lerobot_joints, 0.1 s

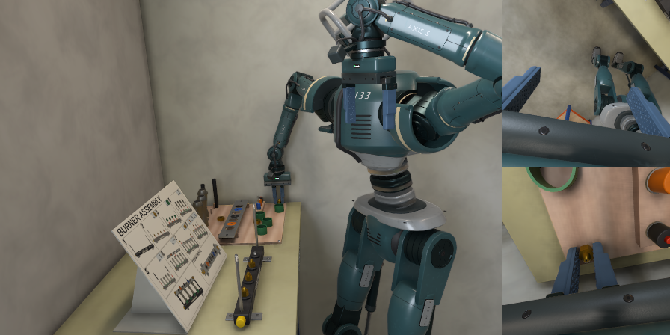R joints 49 110 -120 94 -65 23 -98, 64 -616 15, 0 0 -100, 87 -50 0, 18. L joints 146 71 -103 119 127 -115 54, 290 308 475, 1 0 -100, 0 -100 0, 110. Torso joints 479. Base. Camera 842 1045 615, -36 -90 -24, -92 39 -8
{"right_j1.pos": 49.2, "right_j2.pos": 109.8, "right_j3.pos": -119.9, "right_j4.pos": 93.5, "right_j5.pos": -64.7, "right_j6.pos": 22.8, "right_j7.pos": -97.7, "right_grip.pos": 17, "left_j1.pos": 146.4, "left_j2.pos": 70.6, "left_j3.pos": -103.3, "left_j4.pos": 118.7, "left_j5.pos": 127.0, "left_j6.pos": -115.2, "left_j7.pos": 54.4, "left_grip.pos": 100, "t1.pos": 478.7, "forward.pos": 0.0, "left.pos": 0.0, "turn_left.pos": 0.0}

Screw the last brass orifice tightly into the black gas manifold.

{"right_j1.pos": 48.1, "right_j2.pos": 111.1, "right_j3.pos": -117.9, "right_j4.pos": 94.9, "right_j5.pos": -65.9, "right_j6.pos": 23.7, "right_j7.pos": -96.7, "right_grip.pos": 0, "left_j1.pos": 146.4, "left_j2.pos": 70.7, "left_j3.pos": -103.4, "left_j4.pos": 118.8, "left_j5.pos": 126.9, "left_j6.pos": -115.2, "left_j7.pos": 54.4, "left_grip.pos": 100, "t1.pos": 478.7, "forward.pos": 0.0, "left.pos": 0.0, "turn_left.pos": 0.0}
